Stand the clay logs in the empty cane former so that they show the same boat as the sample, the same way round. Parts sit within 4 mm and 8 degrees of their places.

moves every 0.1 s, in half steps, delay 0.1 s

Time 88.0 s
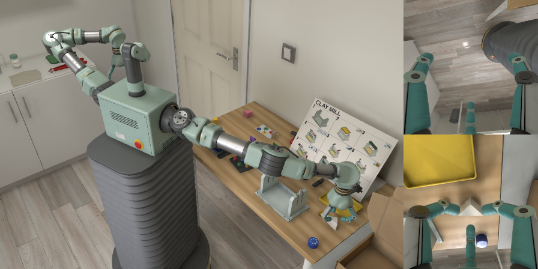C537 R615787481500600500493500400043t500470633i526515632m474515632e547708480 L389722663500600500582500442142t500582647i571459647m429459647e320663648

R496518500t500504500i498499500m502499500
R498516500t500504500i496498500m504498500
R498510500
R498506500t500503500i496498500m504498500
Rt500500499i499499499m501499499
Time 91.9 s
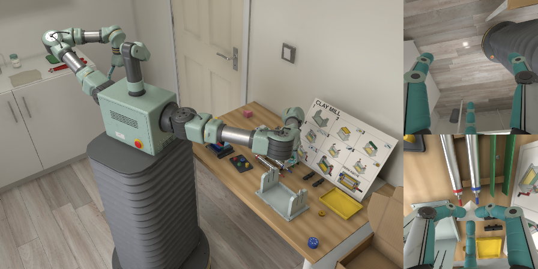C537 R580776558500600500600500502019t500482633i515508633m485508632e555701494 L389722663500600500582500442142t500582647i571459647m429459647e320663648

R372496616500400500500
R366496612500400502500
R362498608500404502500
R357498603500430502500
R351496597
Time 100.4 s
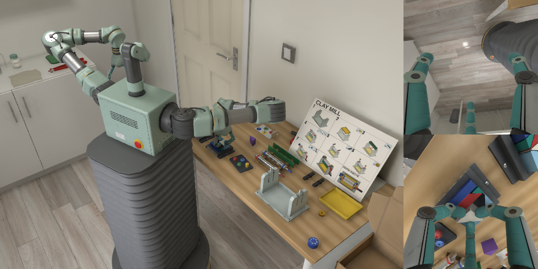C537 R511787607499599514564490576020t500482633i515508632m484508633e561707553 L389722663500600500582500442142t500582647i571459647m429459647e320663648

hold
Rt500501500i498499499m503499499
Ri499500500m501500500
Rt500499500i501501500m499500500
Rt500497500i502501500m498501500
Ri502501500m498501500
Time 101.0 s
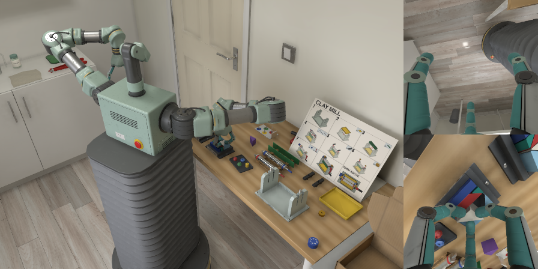C537 R511787607499599514564490576021t500481632i515509633m484509633e561707553 L389722663500600500582500442142t500582647i571459647m429459647e320663648

Ri502501500m498501500
hold
Rt500498501
R500494498500502500500
R500480500500504500500
R500470508500508500500t500493501i505503500m495503500
R497472526498520502500t500493500i507504500m494504500
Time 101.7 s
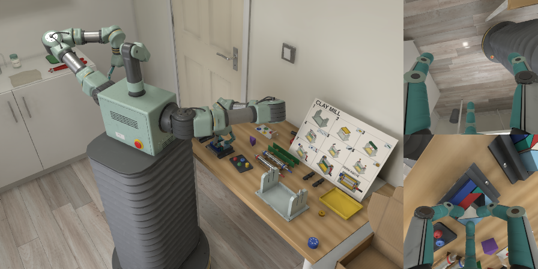C537 R511787607499599514565490576026t500478633i518510633m481510633e561706553 L389722663500600500582500442142t500582647i571459647m429459647e320663648

R494482552496538504500i506504500
R491492586494562508500
R488496618492584510500
R485498644490602510500
R483498658490612510500
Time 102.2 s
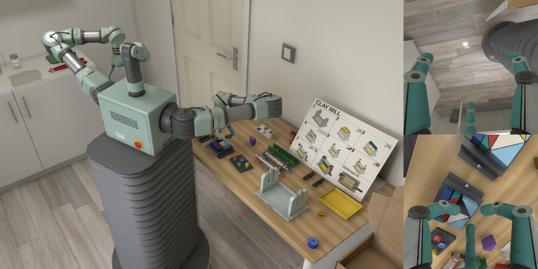C537 R510784618500599511583494555041t500471633i524514633m476514633e558706562 L389722663500600500582500442142t500582647i571459647m429459647e320663648

R481498663490618508500
R481498659490618508500
R481502647490610506500
R486506628492596504500
R489512602494576500500
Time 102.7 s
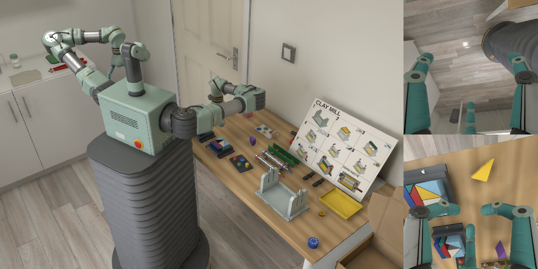C537 R507784648500600503599501484041t500471633i524514633m475514633e544712587 L389722664500600500582500442142t500582647i571459647m429459647e320663648

R494512574496556500500
R497510544498534500500
R497504520500518500500
hold
R500498500
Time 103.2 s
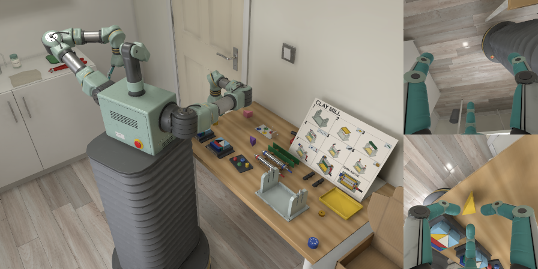C537 R506786663499600499586500449041t500471633i524514633m475514633e533715599 L389722663500600500582500442142t500582647i571459647m429459647e320663648

hold
hold
R500508498t500503500i498499500m502500500
R500518498t500505498i497498498m504498498
R500522498t500505500i497498500m503498500
R502518498t500504500i496498500m504498500
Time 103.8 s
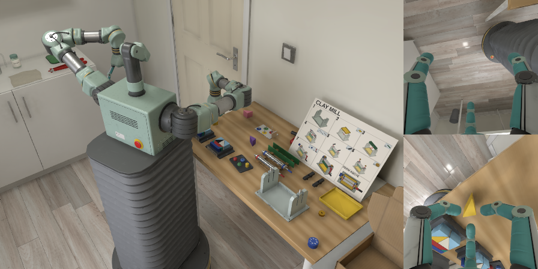C537 R506788663500600500585500448037t500474632i523513632m477513633e532716599 L389722663500600500582500442142t500582647i571459647m429459647e320663648

R502512498t500503501m504498501
Rt500503500i496498500m504498500
Rt500498500i499500500m501500500
Rt500501499i497498499m503498498
Rt500502500i499499500m501499500
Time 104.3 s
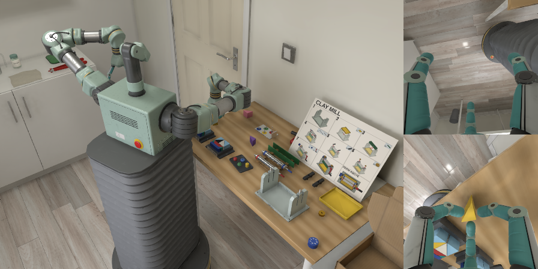C537 R506791663500600500585500448027t500477633i518511632m482511633e532717599 L389722663500600500582500442142t500582647i571459647m429459647e320663648

Rt500502499i498499499m502498499
Rt500503499i496498498m504497498
Rt500501500i499500500m501500500
Rt500502499i497498499m503499499
Rt500504501i498498502m503499502
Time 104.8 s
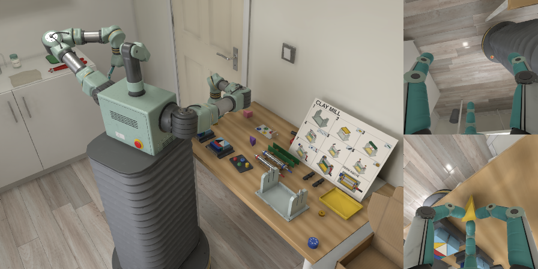C537 R506791663500600500585500448020t500481632i515509631m485508631e532717599 L389722663500600500582500442142t500582647i571459647m429459647e320663648

hold
Rt500504501i497498501m503498501
Rt500500499i499499499m501499499
R500500496t500502497i496497496m504497496
hold
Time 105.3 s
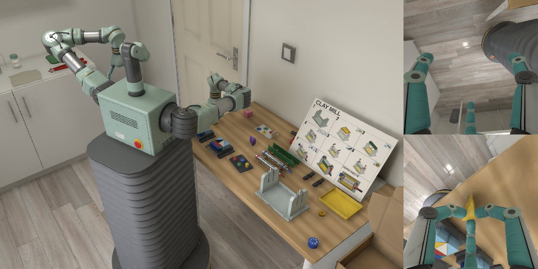C537 R506790663500600500585500448016t500483633i514508633m487508633e532717599 L389722663500600500582500442142t500582647i571459647m429459647e320663648

R500494496i496498497
R500472498t500503499
R500448498
R500426496
R500418490500504500500e512456494
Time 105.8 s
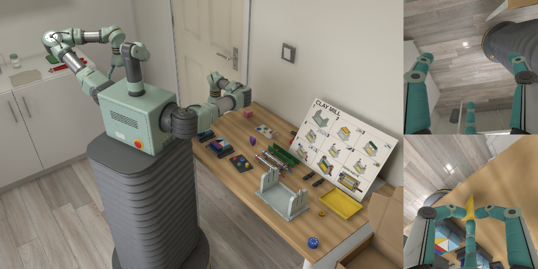C537 R506787663500600500585500448016t500483632i513508632m487507632e532716599 L389722663500600500582500442142t500582647i571459647m429459647e320663648

R501432474500514500500
R501452454500528500500
R502474422500548500500
R505486392500566500500
R506492368500582500500
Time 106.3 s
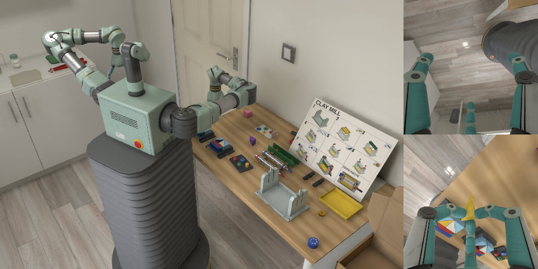C537 R506777656500600500576500435016t500483632i513508632m487507632e537710595 L389722663500600500582500442142t500582647i571459647m429459647e320663648

R505496352500592500500
R505496346500596500500
R505498346500596500500e557542394
R505502356498590500500
R504506372498582500500
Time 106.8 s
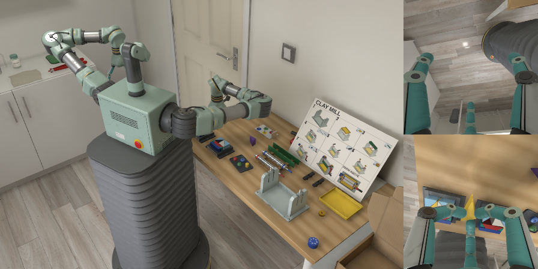C537 R507776629500600501527501404016t500483632i513508632m487507632e551714576 L389722663500600500582500442142t500582647i571459647m429459647e320663648

R503512396498566500500
R503514420500552500500
R502512448500532500500
Ri497496497m504499497
hold
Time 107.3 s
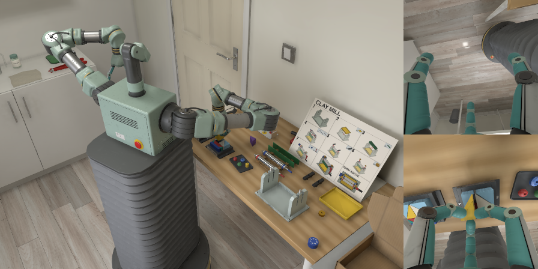C537 R507779612500600500489500401016t500483632i513508632m487507632e556721562 L389722663500600500582500442142t500582647i571459647m429459647e320663648

hold
Rt500502498i498498498m502499499
hold
hold
R498498496502500502500t500502499m501498499
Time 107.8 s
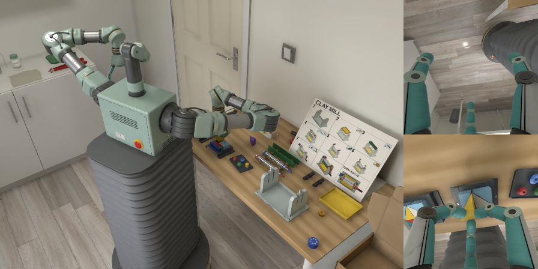C537 R508779611500600500487500401016t500483632i514508632m488508632e556722561 L389722663500600500582500442142t500582647i571459647m429459647e320663648

R498500496506502504500
R498502494
hold
R500506496502500502500
R500510498
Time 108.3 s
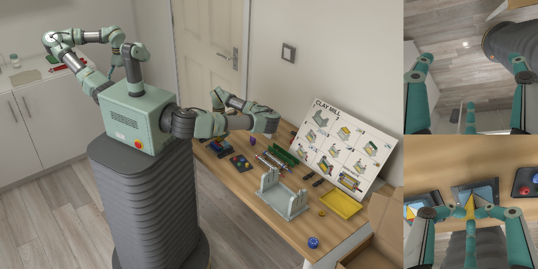C537 R507779611499600502487502401016t500482632i514508632m487508632e557723559 L389722663500600500582500442142t500582647i571459647m429459647e320663648

R500512498
R500514498
R500514498
R500514498
R500514498
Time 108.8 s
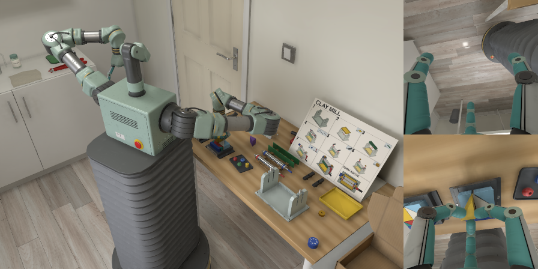C537 R507782611498600502487502401016t500482632i514508632m487508632e557725558 L389722663500600500582500442142t500582647i571459647m429459647e320663648

R500514498
R500514498
R500514496
R500514496
R500512496502502500500
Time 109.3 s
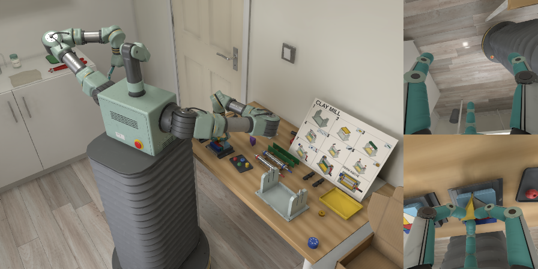C537 R507785611498600502487502401016t500482632i514508632m487508632e556726558 L389722663500600500582500442142t500582647i571459647m429459647e320663648

R500512498502504500500
R500508498
R500506498
hold
hold
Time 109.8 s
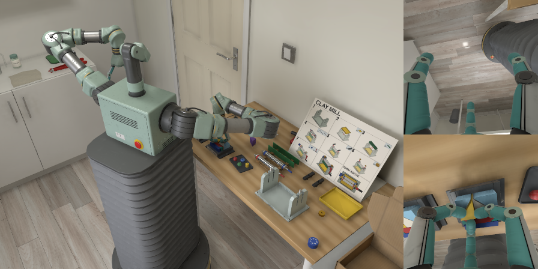C537 R507788611498600503485503401016t500482632i514508632m487508632e556728557 L389722663500600500582500442142t500582647i571459647m429459647e320663648

Rt500503498i499498499
hold
hold
Rt500501499i499499500m500499500
Rt500500501i499500500m500499500
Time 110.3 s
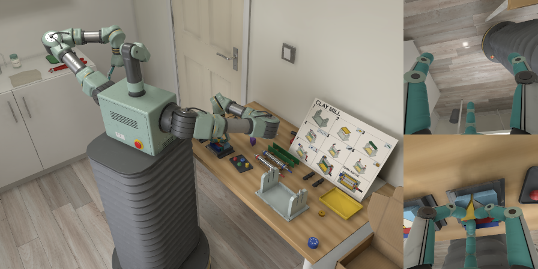C537 R507788611498600503485503401016t500482632i514508632m487508632e556728557 L389722663500600500582500442142t500582647i571459647m429459647e320663648

Rt500498500i501501500m499501500
Rt500497500i502501500m498501500
Rt500498500i503501500m497502500
Ri502501500m497502500
R500486498
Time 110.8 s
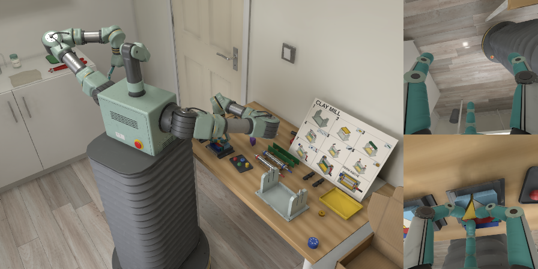C537 R507788611498600503485503401021t500480632i516509632m485509632e556728557 L389722663500600500582500442142t500582647i571459647m429459647e320663648

R500466498
R498438496t500493500i508505500m492504500
R496412494t500487502i515509505m485508505
R490394488498500500500t500485507i517510510m483509510
R481384479496500498500t500487509
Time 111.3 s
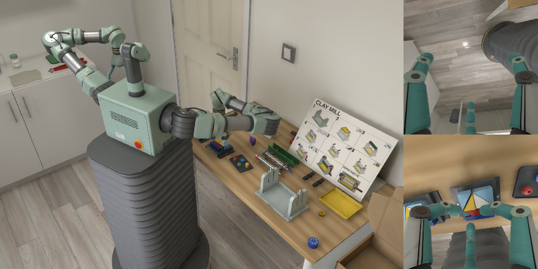C537 R507779610498600503485503401043t500471634i526515635m474515635e557724558 L389722663500600500582500442142t500582647i571459647m429459647e320663648

R473388471
R465400465496500498500t500494504
R465420463496500498500t500499500
R469442467496500498500t500498501
R479462473t500501499
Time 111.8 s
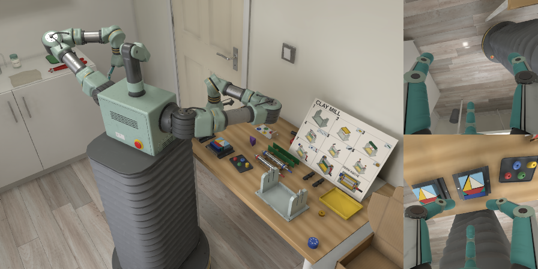C537 R502760605499600501485501401064t500460643i535520642m466519642e557712562 L389722663500600500582500442142t500582647i571459647m429459647e320663648

hold
hold
hold
hold
hold
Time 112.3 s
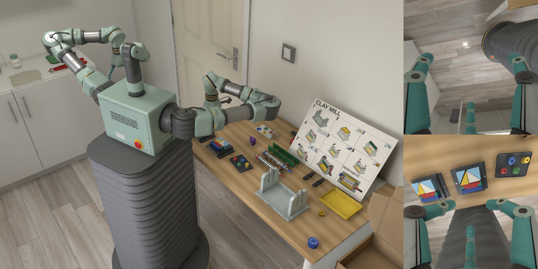C537 R500756603500600500485500401063t500460642i535520642m466519642e557709564 L389722663500600500582500442142t500582647i571459647m429459647e320663648

hold
hold
hold
hold
hold
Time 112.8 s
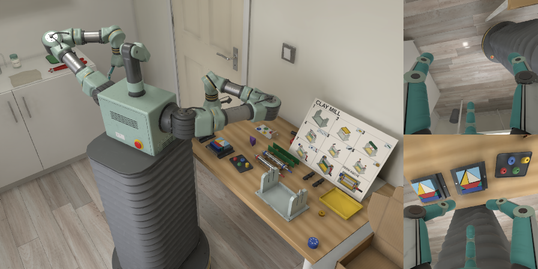C537 R500756603500600500485500401063t500460642i535520642m466519642e557709564 L389722663500600500582500442142t500582647i571459647m429459647e320663648

done
